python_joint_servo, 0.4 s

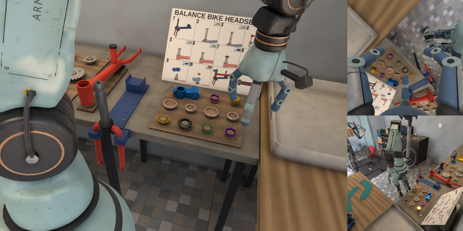R joints 46 9 113 6 53 -167, 288 -296 245, -1 -1 -100, -47 88 -1, 93, tips 0 -57 147, 46 27 147, -46 27 147. Torso joints 285. Base. Camera -195 -296 598, 70 28 -66, 40 -92 4
arm.servo_j([0.794, 0.163, 1.968, 0.099, 0.920, -2.908])
arm.gripper.move(0.093)
arm.move_thumb(0.000, -0.057, 0.147)
arm.move_index(0.046, 0.027, 0.147)
arm.move_middle(-0.046, 0.027, 0.147)
torso.move(0.285)
base.move(0.000, 0.000, 0.000)

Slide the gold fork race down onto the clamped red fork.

arm.servo_j([0.494, 0.136, 1.977, 0.069, 0.913, -2.859])
arm.gripper.move(0.084)
arm.move_thumb(0.000, -0.051, 0.147)
arm.move_index(0.043, 0.025, 0.147)
arm.move_middle(-0.043, 0.025, 0.147)
